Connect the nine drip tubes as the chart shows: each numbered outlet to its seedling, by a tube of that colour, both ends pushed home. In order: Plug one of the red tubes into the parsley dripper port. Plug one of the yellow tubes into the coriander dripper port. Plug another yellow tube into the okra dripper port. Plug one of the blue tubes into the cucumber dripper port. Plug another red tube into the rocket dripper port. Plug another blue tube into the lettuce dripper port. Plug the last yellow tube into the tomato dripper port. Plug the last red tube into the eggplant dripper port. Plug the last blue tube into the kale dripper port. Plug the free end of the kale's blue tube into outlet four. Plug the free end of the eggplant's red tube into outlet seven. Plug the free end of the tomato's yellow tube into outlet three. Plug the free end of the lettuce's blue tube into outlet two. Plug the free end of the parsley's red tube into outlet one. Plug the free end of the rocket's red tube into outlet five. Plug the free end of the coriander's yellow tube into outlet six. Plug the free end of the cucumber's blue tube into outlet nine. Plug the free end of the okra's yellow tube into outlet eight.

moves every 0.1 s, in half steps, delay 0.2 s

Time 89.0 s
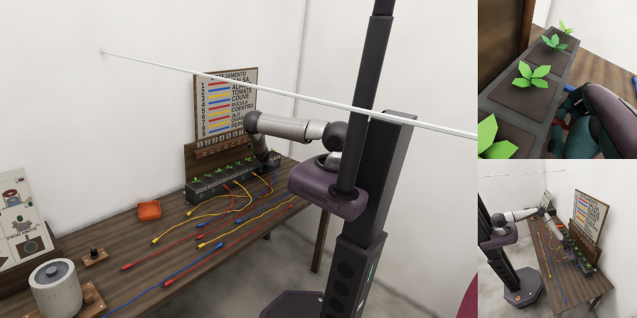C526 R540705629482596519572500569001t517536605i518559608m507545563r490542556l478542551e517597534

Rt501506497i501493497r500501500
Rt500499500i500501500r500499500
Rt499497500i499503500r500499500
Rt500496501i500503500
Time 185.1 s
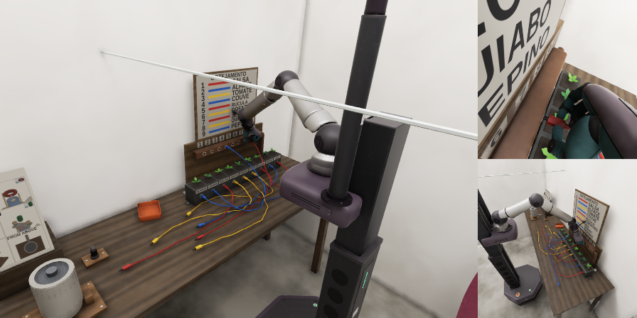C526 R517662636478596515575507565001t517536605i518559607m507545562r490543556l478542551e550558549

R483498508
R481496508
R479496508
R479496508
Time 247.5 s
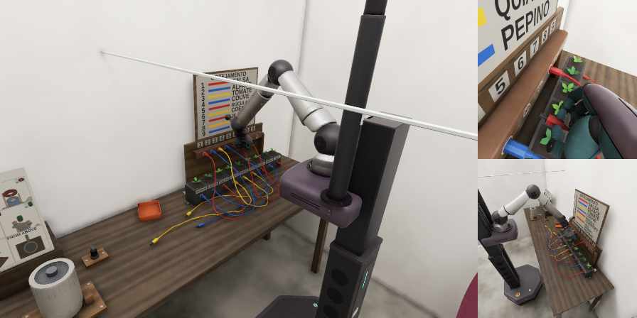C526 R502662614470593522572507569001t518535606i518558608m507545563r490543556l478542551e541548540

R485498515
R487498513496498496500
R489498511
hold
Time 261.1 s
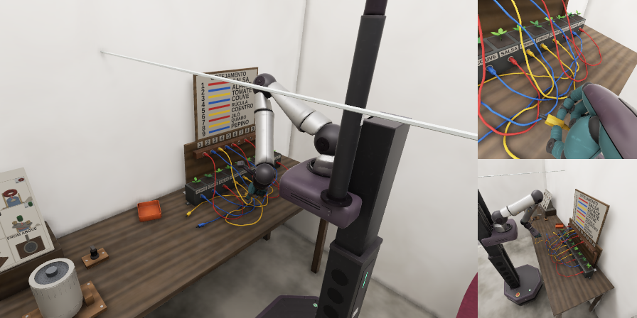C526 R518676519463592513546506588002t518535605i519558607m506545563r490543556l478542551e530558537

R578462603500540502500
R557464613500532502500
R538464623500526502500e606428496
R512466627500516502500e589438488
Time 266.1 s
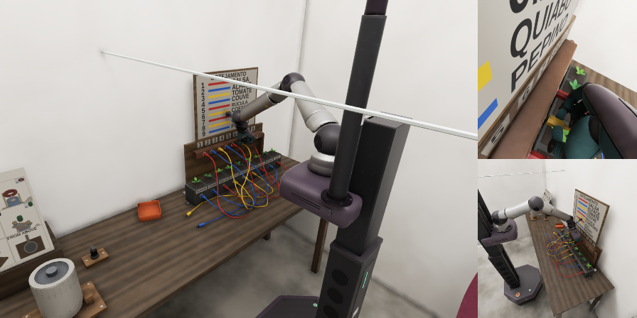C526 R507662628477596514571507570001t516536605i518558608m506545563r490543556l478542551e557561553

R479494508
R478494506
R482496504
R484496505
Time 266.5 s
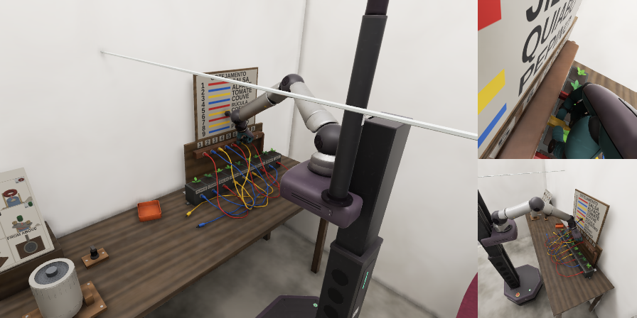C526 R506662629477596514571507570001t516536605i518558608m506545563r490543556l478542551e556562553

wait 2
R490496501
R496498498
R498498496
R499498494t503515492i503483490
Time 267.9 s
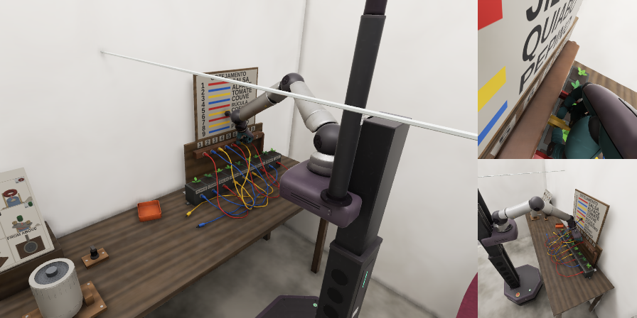C526 R506662629476596514570507571006t516533605i518562608m506545563r490543556l478542551e556561553

R503484494t500495502m500499506r500498504l500498504
R507474491t501494502m500498507r500496505l501497504
R516464482502498500500t502495502m500499507r500498506l501499505
R527460469502496500500t501499500m500500506r500500504
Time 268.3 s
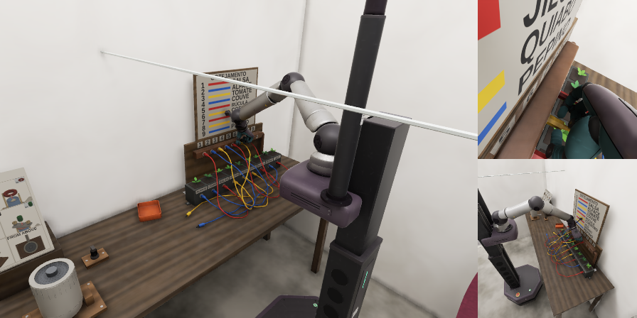C526 R506660628476596514570507571011t516529606i517565608m506544568r490541559l478540554e557559552

R533460443502490500500t501502500r500501503l500500502
R530464415502486500500r500500502l500500502
R516478388502484500500m500500501r500500502
R496494372502482500500m500500501r500500502l500500502
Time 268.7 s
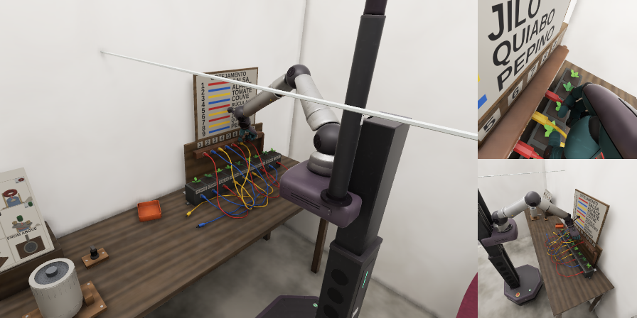C526 R511654620476596514567506574012t518528607i517566608m506543573r490541564l478539557e562548548

R483506365500480498500
R477510364500478498500l501500501
R479510363502478500500
R479510361502476500500
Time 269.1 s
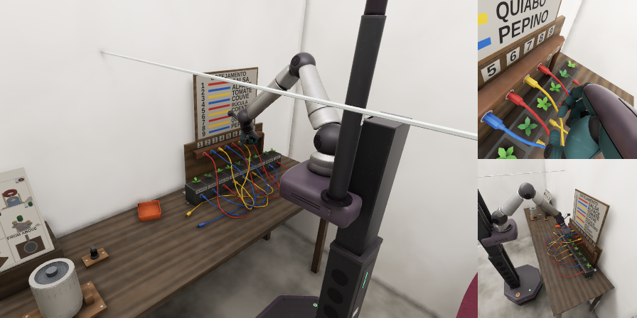C526 R509654597475596512558505581011t518529607i517566608m506543574r490541566l478539559e561538541

R479510361502474500500
R477510364500472500500
R477512364500470500500e474488478
R475518366502468500500e468498485
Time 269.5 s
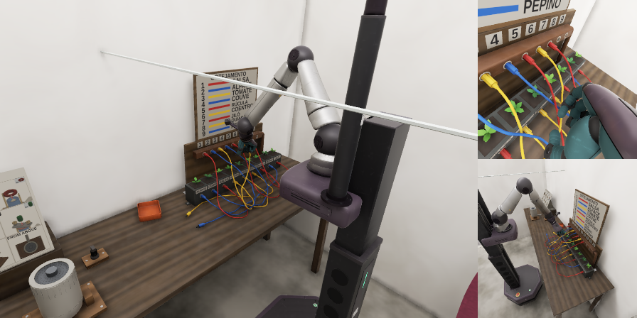C526 R504655574473596510545503589011t518529607i517566608m506543574r490541566l479539559e557533535

R470528370502466500500e457514494
R462540375502462500500
R455556386502460500500
R448568396502456502500
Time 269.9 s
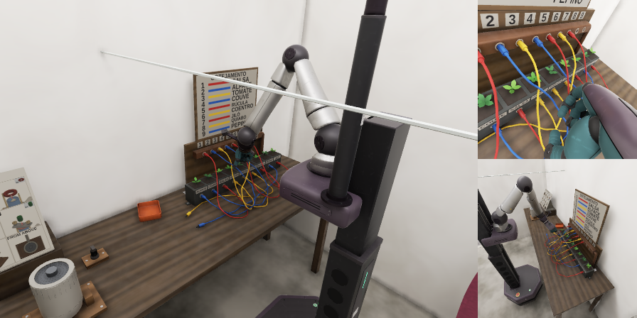C526 R499660551472596505526502596011t518529607i517566608m506543574r490541566l479539559e550534533

R443582409500454502500
R438590419500454502500
R437596428502452502500e425602517
R433598432502448502500e431606512
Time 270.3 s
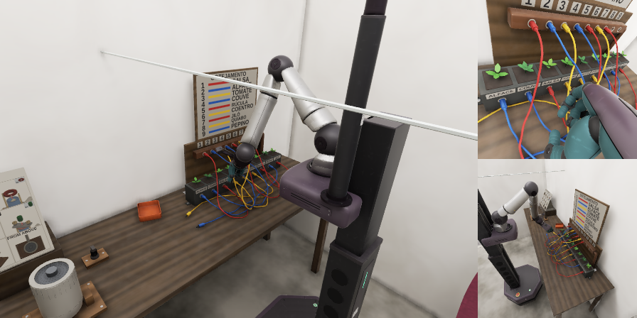C526 R489673534471596499500501600011t518529607i517566608m506543574r490541566l479539559e536547535

R436600436502446502500e438606508
R436598438502444502500e444600499
R442590443502446502500e456590498
R449578450500450502500
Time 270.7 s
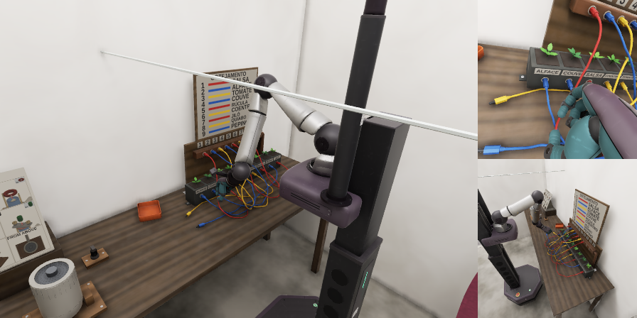C526 R477691523472596491469500595011t518529607i517566608m506543574r490541566l479539559e524565537

R463558465500462502500
R476538478500474502500
R487520487500484502500
R493510493500490500500
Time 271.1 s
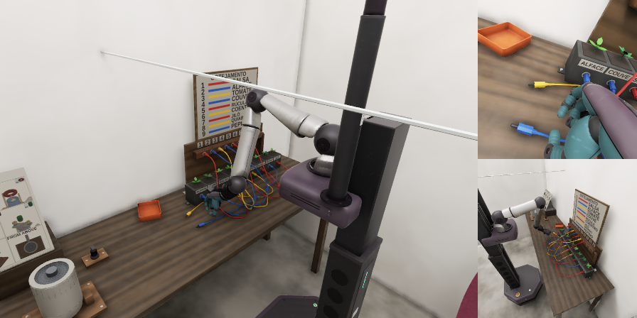C526 R469702515475596485446499584011t518529607i517566608m506543574r490541566l479539559e520576536

hold
hold
hold
hold
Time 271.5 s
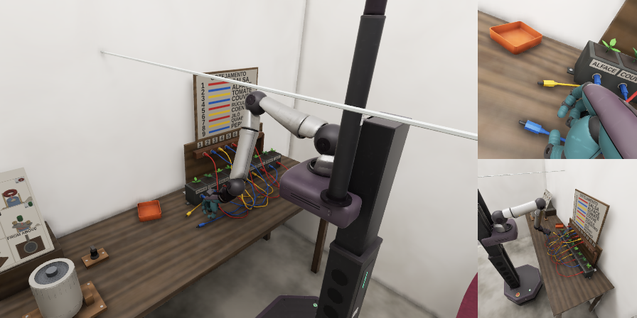C526 R468704514476596484443500582011t518529607i517566608m506543574r490541566l479539559e519577536

hold
R502498502
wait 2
R497506494500498502500
R489516487500496502500
R482528480500494500500
R478532478500494500500
R482534480
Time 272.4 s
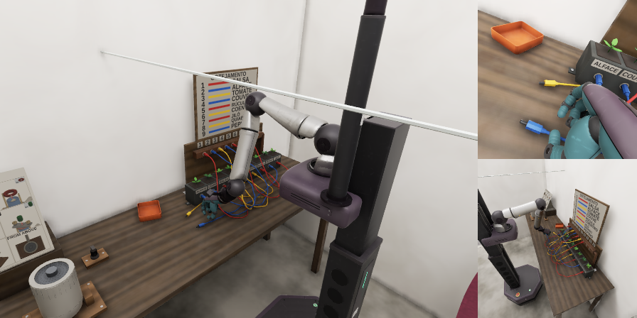C526 R467705513475595483442499581011t518529607i517566608m506543574r490541566l479539559e518580535

R489532487498496500500
R495528492
R500522498
hold
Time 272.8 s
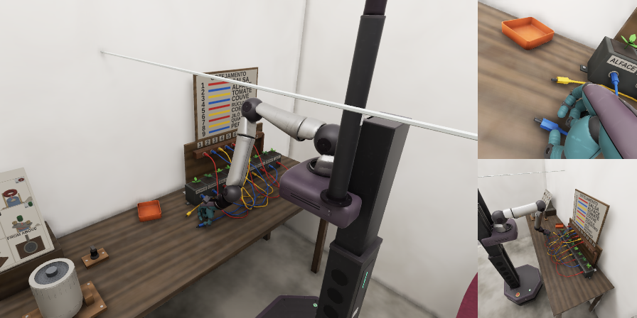C526 R463711510476596482439500579011t518529607i517566608m506543574r490541566l479539559e515585533

R502504500
hold
Rt500505500i501495500
hold
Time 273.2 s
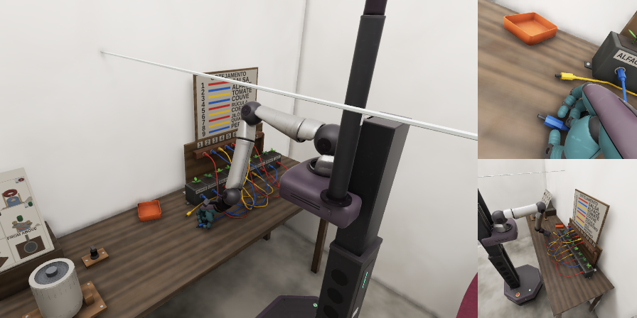C526 R463714510476595482439500579011t518529607i517566608m506543574r490541566l479539559e515587533

Ri501495500
R502500500i501494500
Rt500497499i500499499
Rt500505496i501492495m500500499r500500499l500500499
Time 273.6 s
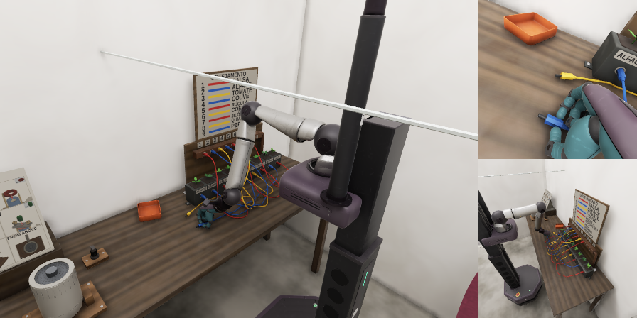C526 R463714510476595482439500579004t518533607i518561609m506543574r490541566l479539559e515587533

Rt502515491i503485490m500500497r500500497l500500497
Rt503522487i504481487
Rt503520489m500500497r500500497
Rt502521488i504480488m500500497r500500497l501501498
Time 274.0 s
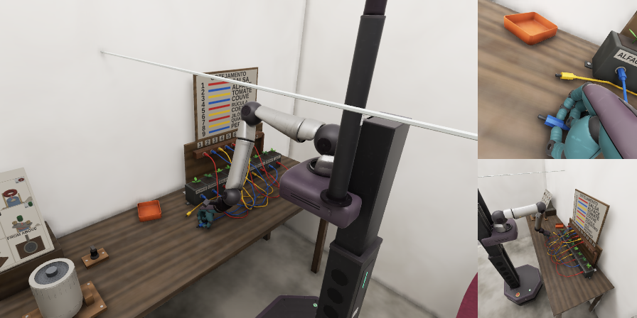C526 R463714510476595482439500579002t518534605i519558606m506543572r490541563l479540557e515587533

Rm500500497l501501498
Ri504480487m500500497r500500497l501501498
Ri504480486m500500497r500500497l500500498
hold
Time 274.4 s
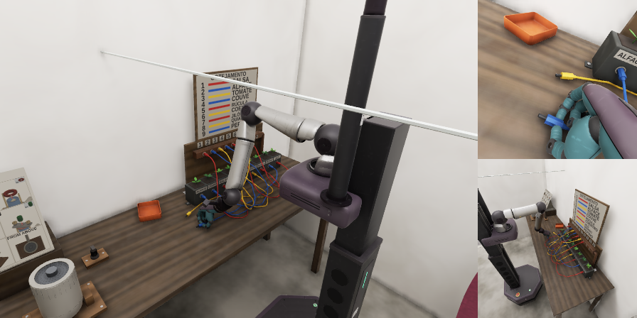C526 R463714510476595482439500579001t518535606i519558607m506544568r490541560l479540555e515587533

Rm500500497r500501497l500500498
hold
hold
R506482497t503520487m500501498r499501499l500501499
R512464495500502500500
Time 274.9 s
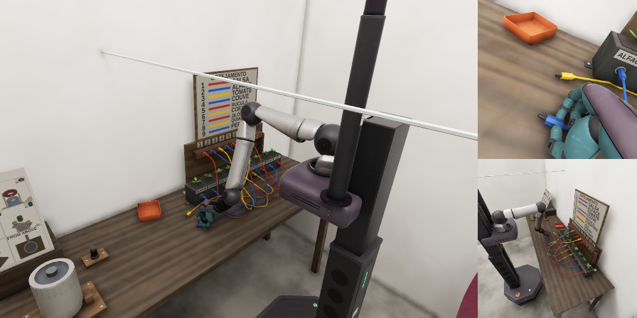C526 R463714510476595482439500579001t518535606i519558607m506544564r490541557l479541552e515587533

R531452485500506502500
R556450473500512502500
R589458466498516500500
R613466465498520500500e520498520
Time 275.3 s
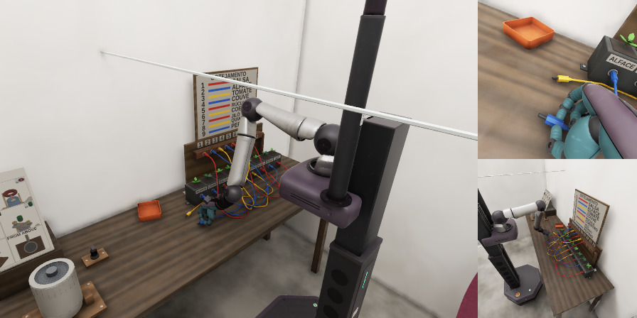C526 R467707508475595483441500581001t518535605i519558607m506545563r490542556l478542551e516582533

R628476470498522500500
R634482475498524502500
R635486487498524502500
R637488499498524502500
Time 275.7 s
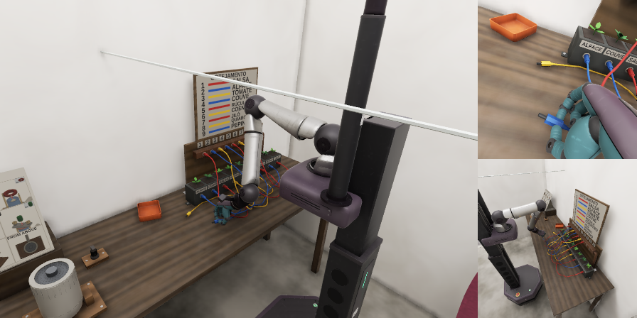C526 R487702502473595485452500588001t518535605i519558607m506545563r490542556l478542551e519583537

R633490522498524500500
R628490540498524500500
R620492563498524502500
R612492576498524502500e582492557
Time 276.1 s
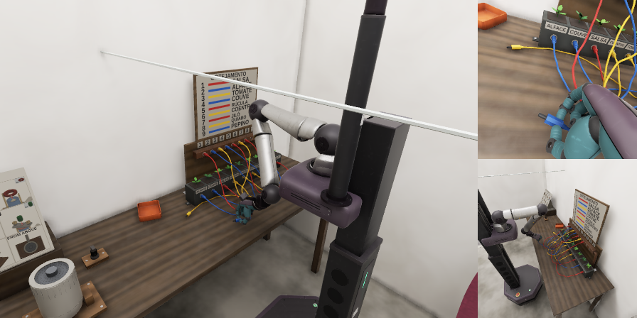C526 R510700505470595488465501594001t518535605i519558607m506545563r490542556l478542551e526588543

R604494587498522502500
R599494593498522500500
R597494595498522500500
R595492598498522500500
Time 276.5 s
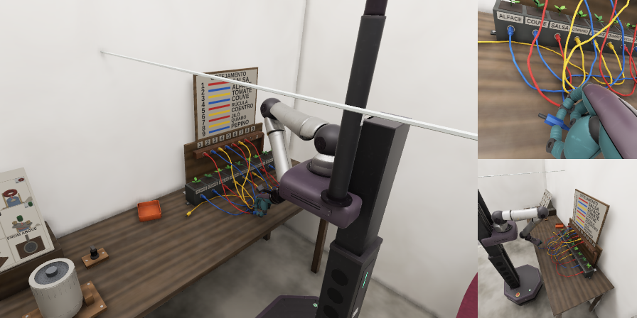C526 R528699519468594491478502598001t518535605i519558607m506545563r490542556l478542551e540586552

R596492600500522502500
R594492600500522502500
R590488602500522500500
R586482605500522500500
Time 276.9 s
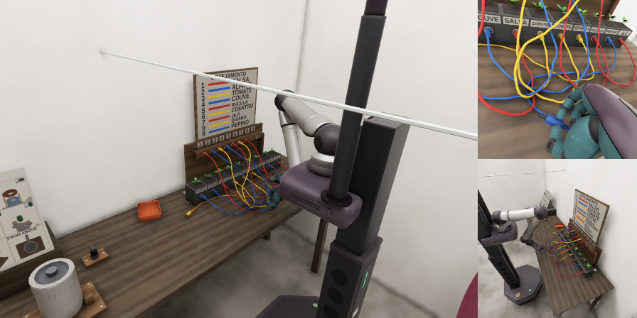C526 R544698536466594494491503600001t518535605i519558607m506545563r490542556l478542551e556577557

R582476605500522500500
R582470603498522502500
R582464601498522502500
R585458599500522502500
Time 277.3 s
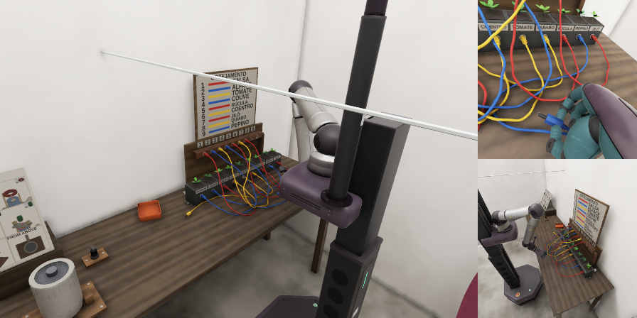C526 R559695554464593498504503600001t519535605i519558607m506545563r490542556l478542551e569566557

R589452592500522500500
R592450586500522500500
R592444584500524502500
R588440582500524502500
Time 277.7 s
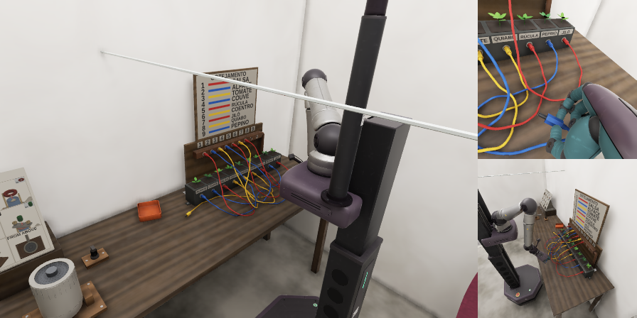C526 R574688571464593503518504598001t519535605i519558607m506545563r490542556l478542551e581554553

R568430586500528502500
R542422588500528502500
R505418592500530502500
R472418591500528502500
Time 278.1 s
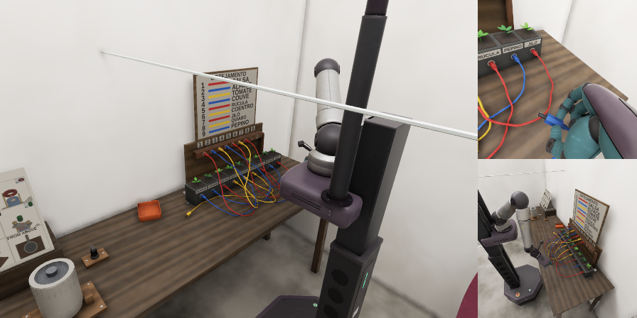C526 R587676586463593508533505594001t519535605i519558607m506545563r490542556l478542551e588542545

R446422591500526502500
R432430593500524502500
R424440595500524502500
R421452596500524502500
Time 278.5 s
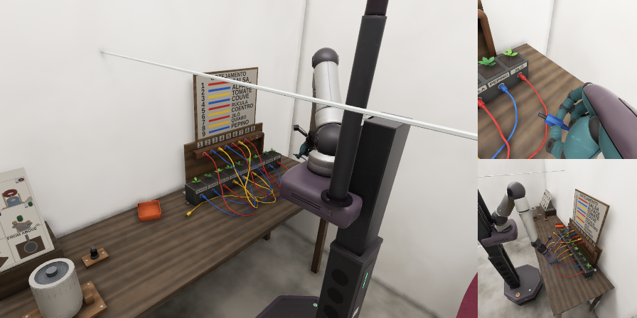C526 R580663603463592514547505588001t519535605i519558607m506545563r490542556l478542551e579534539

R417464596500522502500
R413476596500522502500t502520488i505479485r500501499
R409486597500522502500
R407492597502522502500
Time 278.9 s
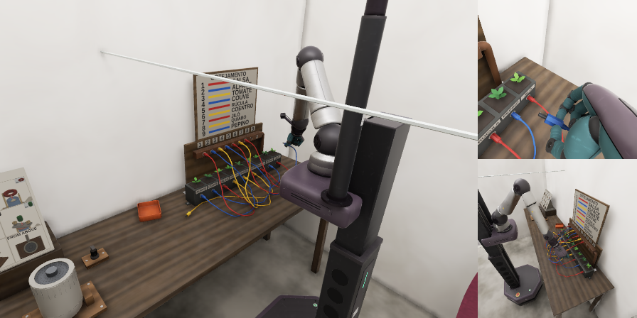C526 R566657620464592519559507581001t519535605i519558607m506545563r490542556l478542551e562535538

R406498595502522502500
R408504593502520500500e398586509
R417516582502516500500e423590515
R432528567502510500500e446588521
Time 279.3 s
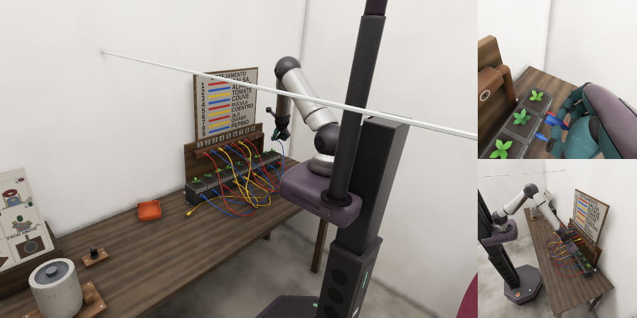C526 R550656637466591523569508572001t519535606i518558607m506545563r490543556l478542551e543548540

R452532547502506500500e465572517
R469528529e479554514
R487516513e489532509
R496508504e494516505
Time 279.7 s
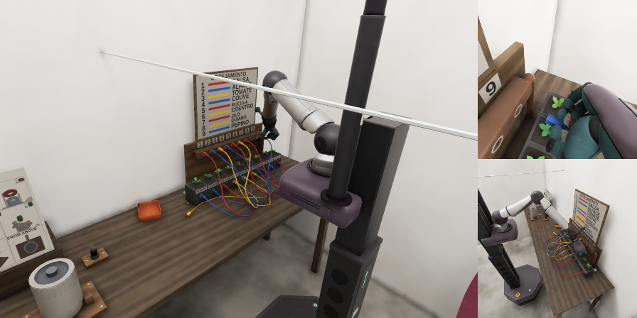C526 R541661648467591525572507569001t519535606i518558607m506545563r490543556l478542551e536560543

Re498506502
hold
hold
hold
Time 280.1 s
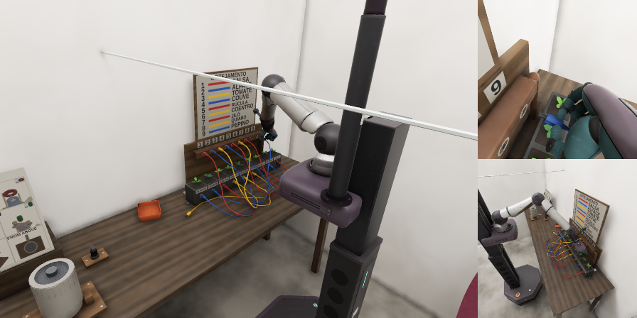C526 R540663648467591526572507569001t519535606i518558607m506545563r490543556l478542551e535562543

hold
hold
R502496496
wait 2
R500498498
hold
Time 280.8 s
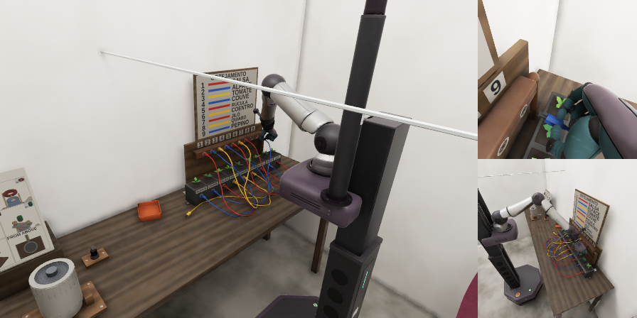C526 R540662648467591526572507569001t519535606i518558607m506545563r490543556l478542551e535561543

hold
R496498502494500497500
R493498507489498493500
R487496511485498487500
R483496516484496483500
R481496516487498485500
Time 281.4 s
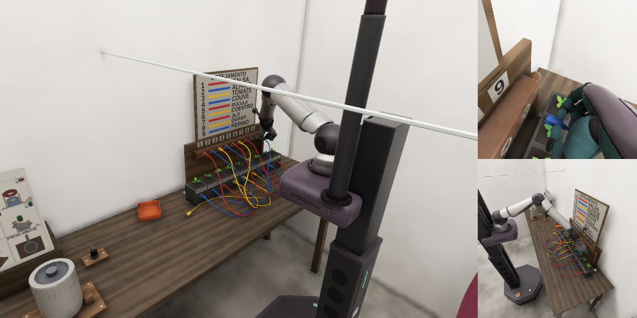C526 R539662649470593521572508569001t519535606i518558607m506545563r490543556l478542551e535563544

R483498516491498491500
R485498513t501519488i505479484
R489498511
hold
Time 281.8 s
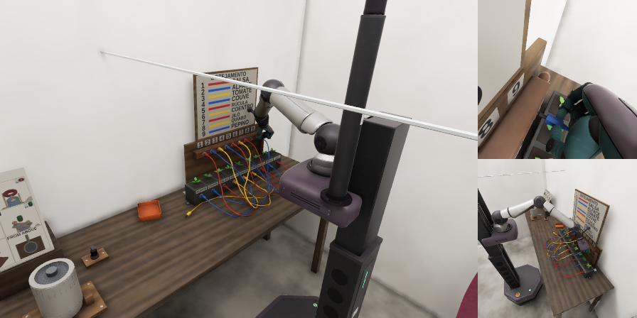C526 R536662652477596514572507569001t519535605i518558607m506545563r490543556l478542551e535568546

hold
R496498502
hold
hold
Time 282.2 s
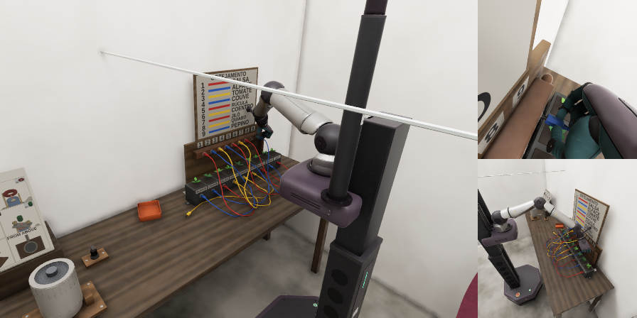C526 R535662653477596514572507569001t518535605i518558607m506545563r490543556l478542551e536569546

hold
R490496503
R484496505
R481496508
R481496508
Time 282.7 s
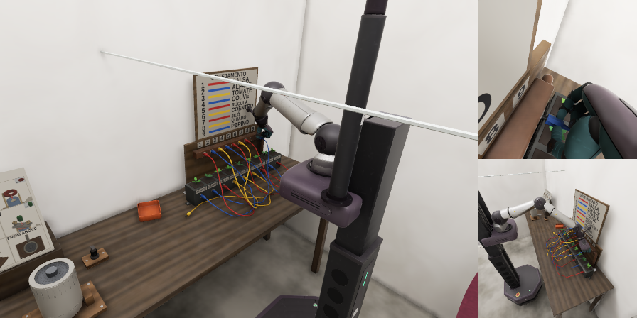C526 R535662653477596514572507569001t517535605i518558607m506545563r490543556l478542551e536570547

R479494510
R477494510
R477494508
R478496504
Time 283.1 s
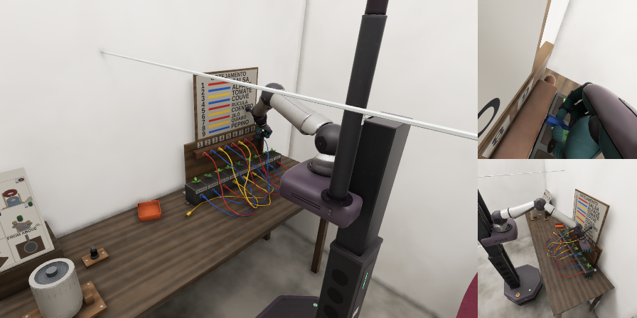C526 R534662654477596514572507569001t516535605i518558607m506545563r490543556l478542551e536572547

hold
R482496506
hold
hold
Rt504520488i505479486
